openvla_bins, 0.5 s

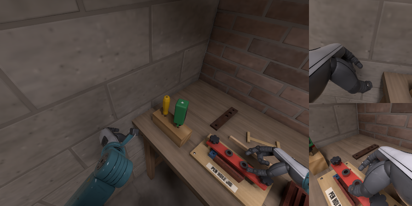R 325 198 472, -66 33 68, 36 -66 66, 28, tips 15 17 124, 15 76 125, 7 43 74. L -127 118 545, 30 5 95, 90 30 -30, 25, tips 15 -19 124, 15 -75 125, 6 -43 74. Base. Head 0 45. Camera 1440, 0 -71 -70

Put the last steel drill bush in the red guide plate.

139 74 76 128 128 128 85 128 127 128 128 129 128 128 128 128 128 128 128 128 128 128 67 128 128 128 128 128 128 128 128 128 128 128 128 128 128
